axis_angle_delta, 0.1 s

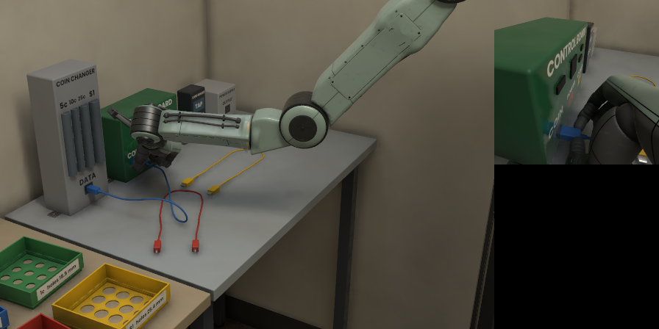R 766 -76 38, 49 -16 -86, -28 -96 2, 3, tips 19 40 128, 24 69 132, 8 54 75, -14 52 67. Camera 46 1352 782, 27 -86 -42, -95 -30 0

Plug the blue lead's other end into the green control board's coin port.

position: 0.1 0.0 -0.1; rotation: 0.57 0.04 0.82 0.1; gripper: 0.0; thumb: 0.6 2.2 -1.1; index: 0.5 -2.3 -1.6; middle: 0.0 0.0 0.0; ring: 0.0 0.0 0.0
